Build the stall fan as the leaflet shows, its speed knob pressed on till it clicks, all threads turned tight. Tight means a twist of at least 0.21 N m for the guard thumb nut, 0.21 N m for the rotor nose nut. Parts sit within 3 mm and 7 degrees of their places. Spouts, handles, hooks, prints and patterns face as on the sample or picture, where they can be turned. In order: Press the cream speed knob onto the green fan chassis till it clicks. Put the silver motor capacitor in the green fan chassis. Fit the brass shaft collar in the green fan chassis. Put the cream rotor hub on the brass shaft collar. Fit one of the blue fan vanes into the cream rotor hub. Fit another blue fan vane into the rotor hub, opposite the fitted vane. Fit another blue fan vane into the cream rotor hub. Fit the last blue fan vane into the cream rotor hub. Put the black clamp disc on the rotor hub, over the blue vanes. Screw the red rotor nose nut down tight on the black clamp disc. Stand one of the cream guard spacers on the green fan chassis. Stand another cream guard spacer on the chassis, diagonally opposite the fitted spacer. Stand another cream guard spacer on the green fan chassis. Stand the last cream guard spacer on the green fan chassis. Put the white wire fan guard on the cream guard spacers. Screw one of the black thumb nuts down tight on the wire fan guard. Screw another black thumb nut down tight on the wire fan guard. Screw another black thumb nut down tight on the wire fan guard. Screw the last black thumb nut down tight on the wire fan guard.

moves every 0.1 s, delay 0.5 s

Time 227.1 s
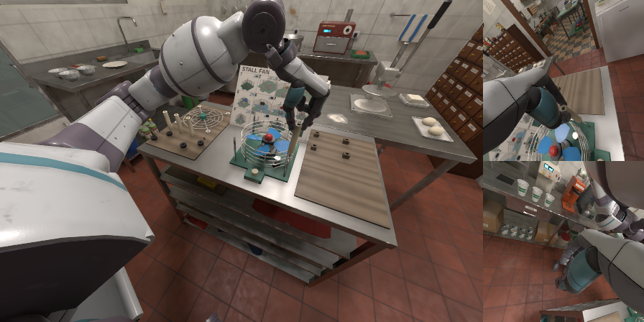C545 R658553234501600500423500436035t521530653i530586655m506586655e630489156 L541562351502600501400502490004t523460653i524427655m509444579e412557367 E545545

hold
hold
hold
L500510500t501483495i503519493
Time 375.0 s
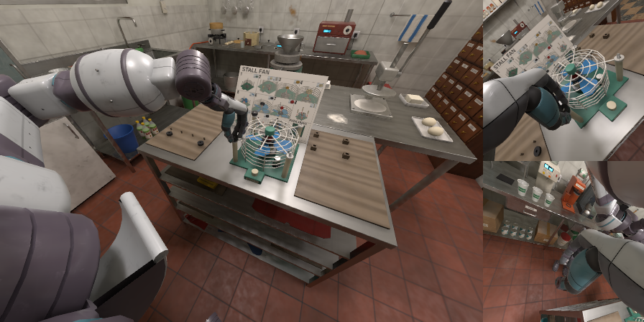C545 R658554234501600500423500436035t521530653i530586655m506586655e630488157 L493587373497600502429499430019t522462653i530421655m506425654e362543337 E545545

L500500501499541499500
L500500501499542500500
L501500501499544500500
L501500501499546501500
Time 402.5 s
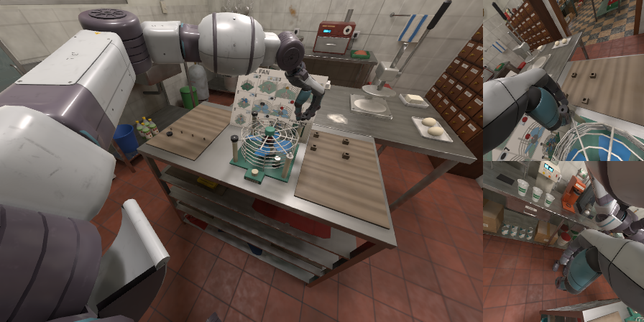C545 R658554234501600500423500436035t521530653i530586655m506586655e630488157 L564582398499600500406499466019t521463653i530424655m505423654e425518371 E545545

L500502499500499500500
L500505499
L500507499
L500506499
L500506499
L500505500
L500504500
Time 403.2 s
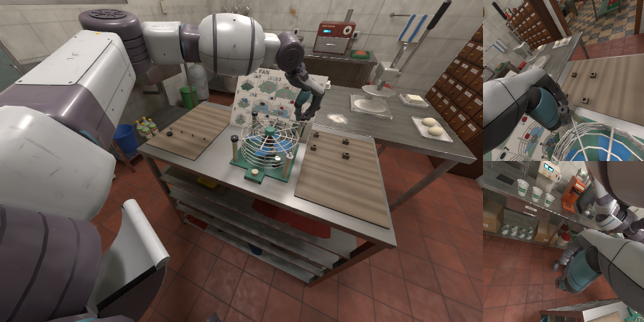C545 R658554234501600500423500436035t521530653i530586655m506586655e630488157 L564583397499600500406499465019t521463653i530424655m505423654e425518371 E545545

L500503500
hold
hold
hold
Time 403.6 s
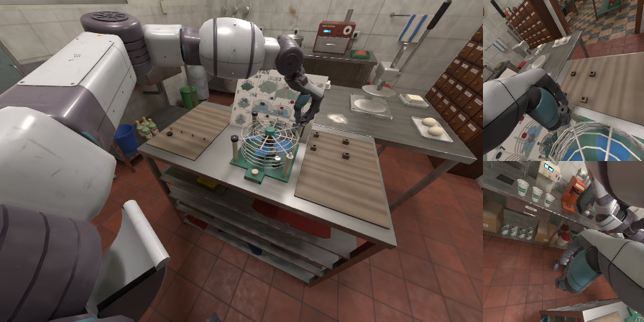C545 R658554234501600500423500436035t521530653i530586655m506586655e630488157 L564585397499600500406500465019t521463653i530424655m505423654e425519371 E545545

L500502500
L499504500
L499504500
L500503500
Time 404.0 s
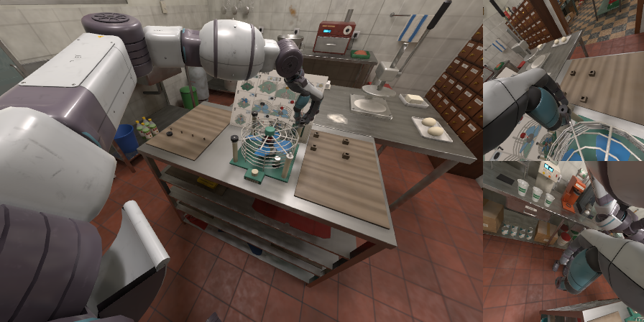C545 R658554234501600500423500436035t521530653i530586655m506586655e630488156 L564586397499600500406499465019t521463653i530424655m505423654e425520371 E545545

hold
hold
L499501501500510500500t501485496i500511497m501505498e500500500
L499501501500520500500t501484496i500512496
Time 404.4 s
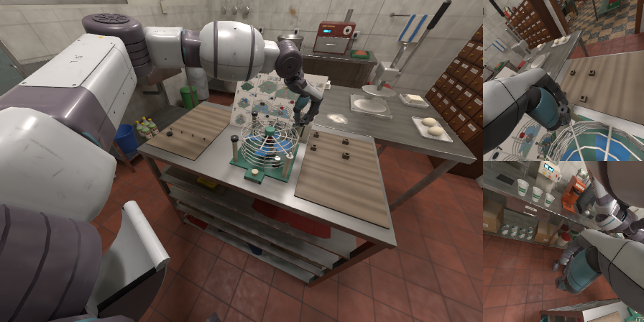C545 R658554234501600500423500436035t521530653i530586655m506586655e630488157 L563587397499600500406500465019t521463653i530424655m505423654e425520371 E545545

L499500500500527500500m501506498
L499500500500531500500e508523505
L499500501500534500500
L498500501500537500500
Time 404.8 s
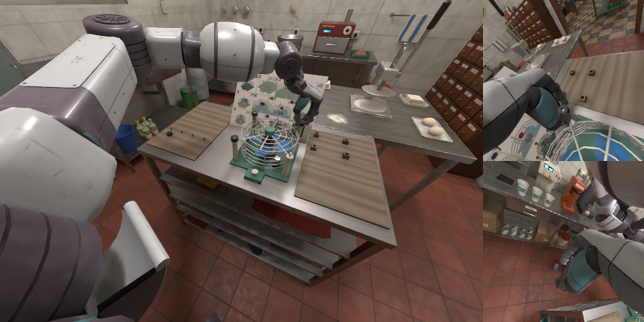C545 R658554234501600500423500436035t521530653i530586655m506586655e630488157 L564588397499600500406500467019t521463653i530424655m505423654e425520371 E545545

L499500501500539500500
L499500501499541501500e538510505
L499500502499542501500
L500500502500542501500e547504502
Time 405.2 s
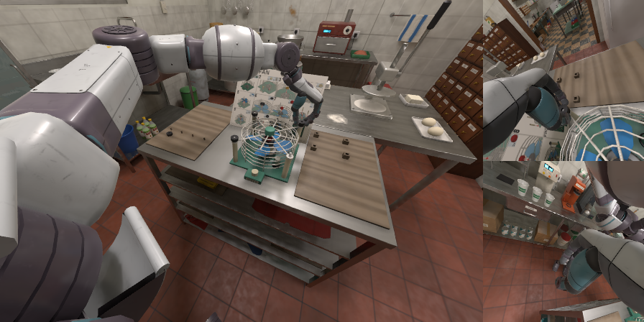C545 R658554234501600500423500436035t521530653i530586655m506586655e630488156 L563588397499600501400499507019t521463653i530424655m506423654e427525372 E545545

L500500501500542501500
L500499501501542501500e551496498
L500500502501542502500e552490495
L500499502501542502500
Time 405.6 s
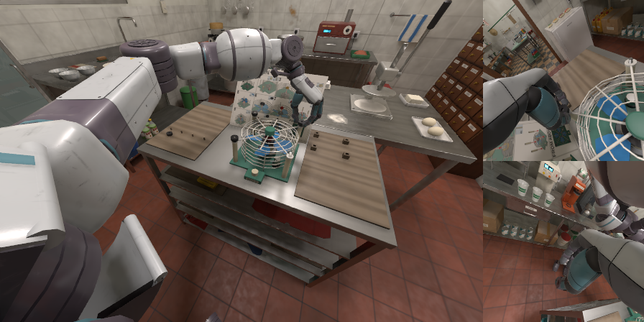C545 R658554234501600500423500436035t521530653i530586655m506586655e630488156 L562588397500600500421500561019t521462653i531424655m506422654e438532374 E545545

L501499502501542502500e550495492
L501499502501542502500
L501499501501541502500t501490497i499507498m500504498e538483489
Re500499500 L501499501501538502500t500498500i500501500m500501500e533466488
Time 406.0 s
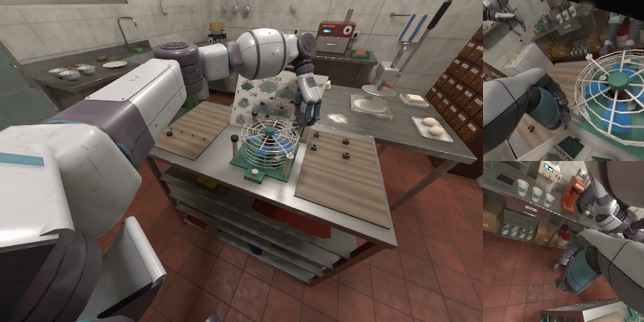C545 R658554234501600500423500436035t521530653i530586655m506586655e630488156 L562588397501600500471501596019t522463653i531424655m506422654e457533374 E545545

Re500499500 L501499501502535501500t500501500i500499500m500499500e528460487
L501499501502531501500e521466488
L500499501501527501500t499501500i500500499m500499500e516476491
L500500501501517501500i500500499m500498500
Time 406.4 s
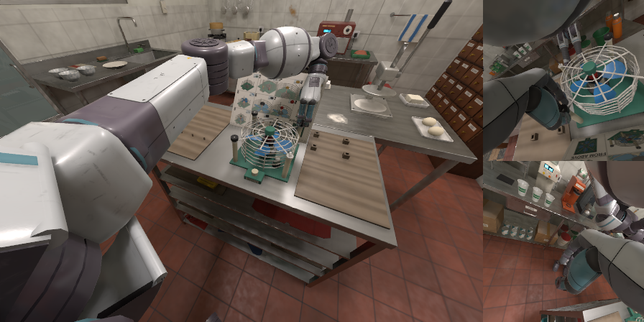C545 R658554234501600500423500436035t521530653i530586655m506586655e630488156 L562588398501600499531501595019t522463653i531424655m506423654e476531371 E545545

L500500501t499504500i500497500m500496500
L500499501501493501500t499506499i500492500m500494500
L499499501501480501500i499492500e496501501
L499500500501468500500t500501500i499496500
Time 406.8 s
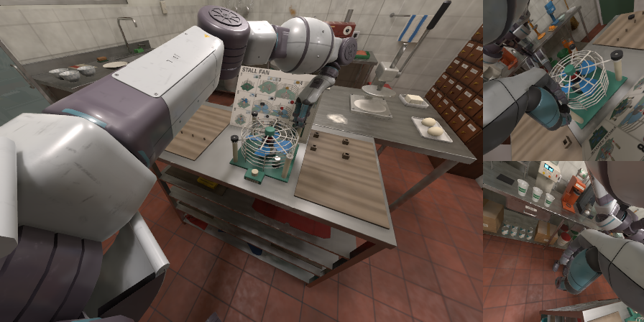C545 R658554234501600500423500436035t521530653i530586655m506586655e630488157 L563589398500600499572501569023t522465653i531422655m506421654e487518367 E545545

L499500500500460499500
L498501500499456499500i500501500e470505510
L498501500499455500500
L499499499500455499500
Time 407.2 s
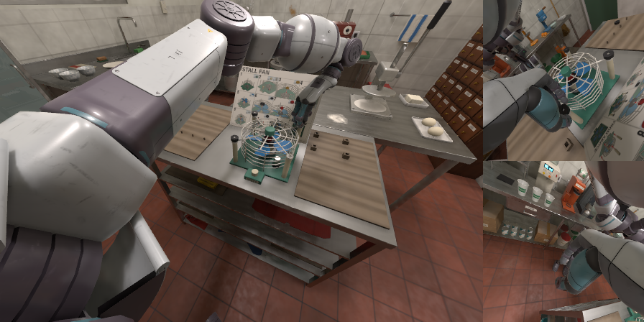C545 R658554234501600500423500436035t521530653i530586655m506586655e630488157 L563588398499600499574501567033t522469653i531416655m506416654e489516365 E545545

L499500499500455499500
L499499499499455499500
L500499499499455498500
L500500499500455498500e443503504
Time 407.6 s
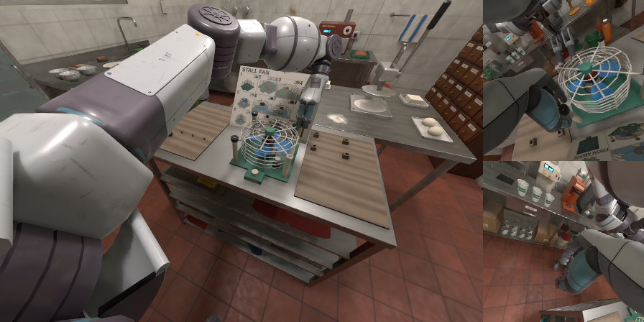C545 R658554234501600500423500436035t521530653i530586655m506586655e630488156 L563589398499600500525500597035t522469653i530414655m506415655e482518368 E545545

L499499499500455498500
L499499499500455498500
L500499500500455498500e455486494
L501499499500458498500
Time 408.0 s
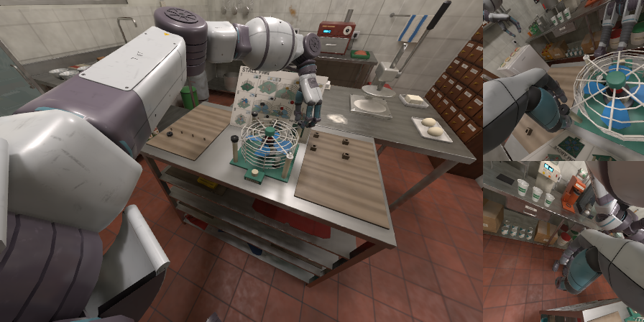C545 R658554234501600500423500436035t521530653i530586655m506586655e630488157 L563589397498600500461499592034t522469653i530414655m506415655e463518372 E545545

L501499499500463498500e475478492
L501499499500466498500
L500500500500469499500e493470491
L500500500501472499500
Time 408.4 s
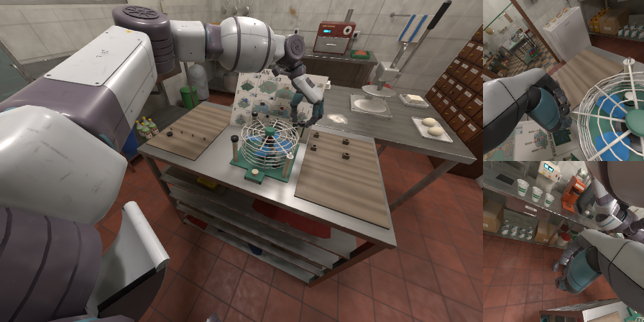C545 R658554234501600500423500436035t521530653i530586655m506586655e630488156 L563588397498600501413498549034t522469653i530414655m506415655e441517373 E545545

L500499499501474500500e500477493
L500500499501474500500e500491497
L500501500501474500500e500500500
L501501500501473500500e500506502
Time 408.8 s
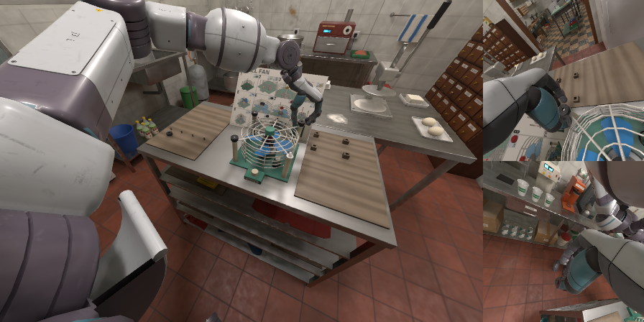C545 R658554234501600500423500436035t521530653i530586655m506586655e630488156 L563588397499600500400499497034t522469653i530414655m506415655e431508370 E545545

L501500500501470500500e503514505
L501500500501465500500e508522508
L501500500501461500500e516528510
L502500500500458500500e527522509
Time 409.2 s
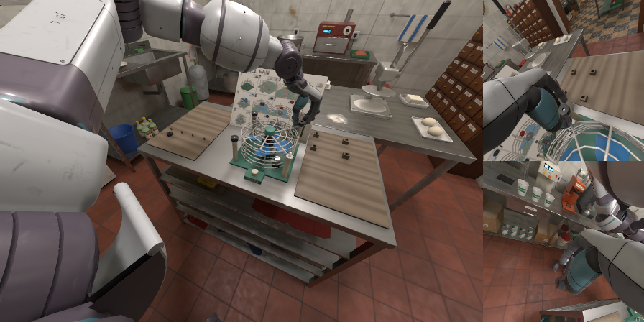C545 R658554234501600500423500436035t521530653i530586655m506586655e630488157 L563588397499600500409499459034t522469653i530414655m506415655e431499367 E545545

L502501500500456501500
L502500500501455501500
L501501499501455502500e549493499
L500500500500456502500e549493497
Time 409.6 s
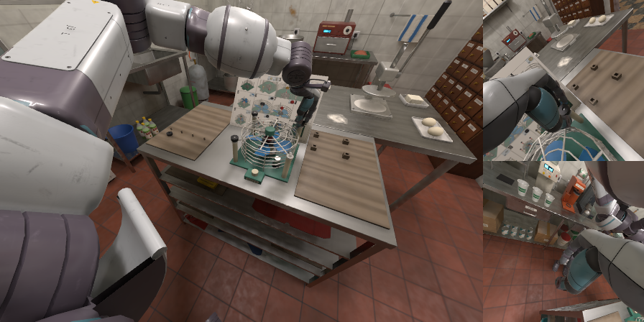C545 R658554234501600500423500436035t521530653i530586655m506586655e630488157 L564587398500600501438500422034t522469653i530414655m506415655e432505369 E545545

L501499500500456502500e550490494
L501500500500455501500e549493493
L500500500500455502500
L500500500500455502500e543507494
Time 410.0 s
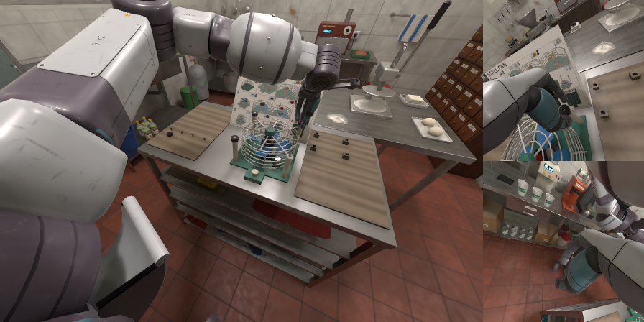C545 R658554234501600500423500436035t521530653i530586655m506586655e630488157 L564588398501600500497500400034t522469653i530414655m506415655e445510371 E545545

L500501500500458502500t500497500i500502500m500503500e538502492
L500500500499465501500t500495500i500505500m500505500e531495491
L500500500499475501500t500495500m500505500e523491491
L500499500500488501500t500496500i500505500m500505500
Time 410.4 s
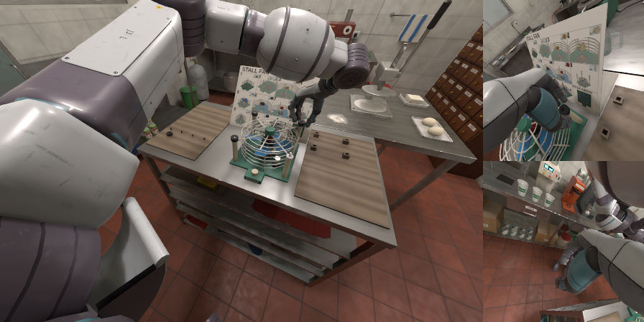C545 R658554234501600500423500436035t521530653i530586655m506586655e630488157 L564587398501600501559500419034t522469653i530414655m506415655e464507370 E545545

Lt500501500i500505500m500505500
L500500500499500500500i500505500m500505500
L500500500i500499500m500505500
L500500500500500500500t500496499i500502499m500501499
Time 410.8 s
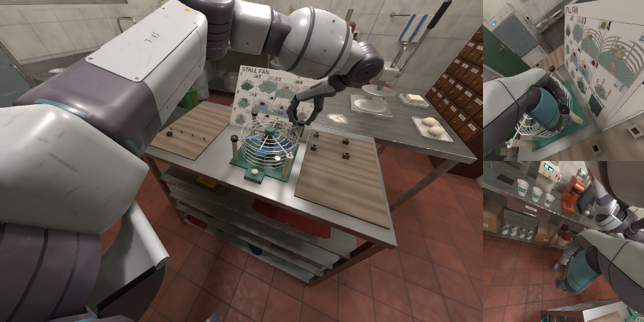C545 R658554234501600500423500436035t521530653i530586655m506586655e630488156 L564588398500600500593500463028t522466653i530418655m506418655e479507367 E545545

Lt501489498i500506498m500502499
Lt501485497i500509498m500503498
Lt501487497
L500499500500501500500t501487497i499509498m501505498
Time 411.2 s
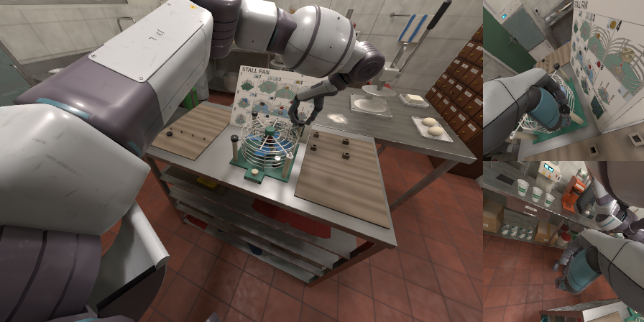C545 R658554234501600500423500436035t521530653i530586655m506586655e630488157 L564588398500600500595500469024t521467653i530422655m506424655e482506365 E545545

L500500500500509500500i499510497
L500500500500520500500t501486497e487491501
L500500499500531500500t501486496m500505498
L500500499500539500500t501485496i500510497
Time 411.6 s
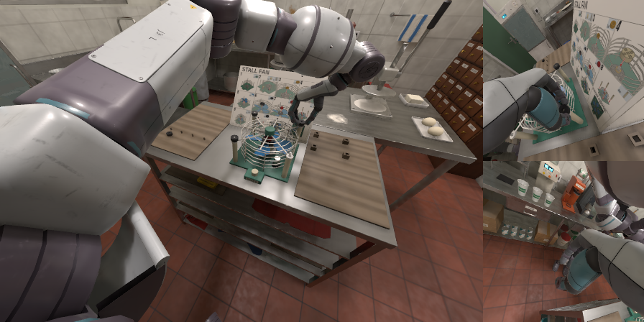C545 R658554234501600500423500436035t521530653i530586655m506586655e630488157 L564588398499600500595501469021t521464653i530422655m505424655e482506365 E545545

L500500500500543500500t502483495i500512496m500506498e464489504
L500500499500545499500t501483495
L500500499500545499500e451507509
L499499499499545499500
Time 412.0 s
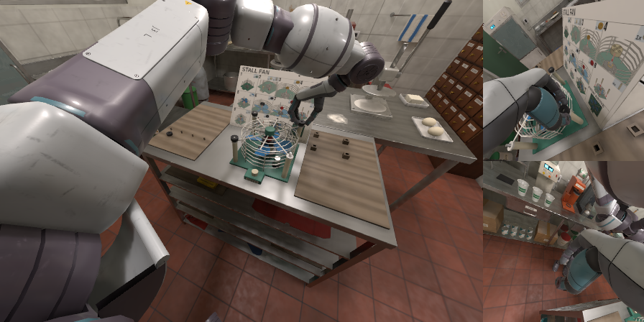C545 R658554234501600500423500436035t521530653i530586655m506586655e630488157 L564588398499600500587501451021t521464653i530422655m506424654e480505366 E545545

L499500500499544499500
L499500499500544499500
L499499499500545499500e452512502
L499500499499545499500e456511500
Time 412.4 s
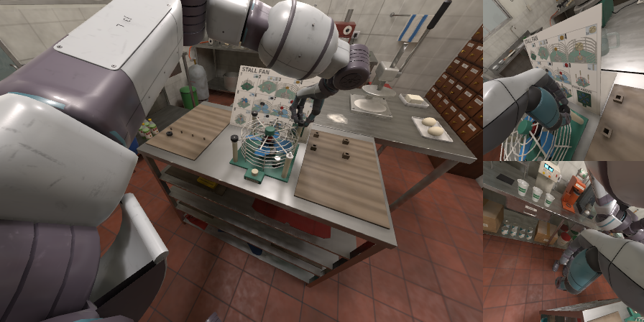C545 R658554234500600500423500436035t521530653i530586655m506586655e630488157 L564587398499600501541501409020t522464653i530422655m506425654e466500367 E545545

L498500500499543498500
L498500500499540498500e466511498
L498499500499537499500
L499499500499534499500
